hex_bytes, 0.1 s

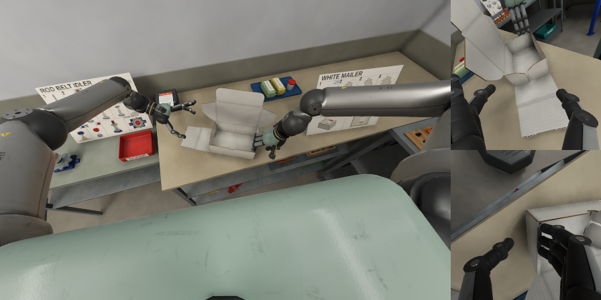R 172 608 342, -22 96 16, -96 -24 17, 41, tips 0 -30 145, 23 32 146, 0 29 147, -23 28 146. L -178 567 443, 86 50 -12, -37 43 -82, 106, tips 0 63 145, 23 -103 129, 0 -60 147, -23 -102 129. Base. Head -11 62. Camera 696, 0 88 47, 100 0 0

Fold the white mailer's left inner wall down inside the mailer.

800800800800800800B3B8008008008008008008008008008008108097EE8017FE7B878C8CB48C8007F4801800800800800834800800800800800800800800800
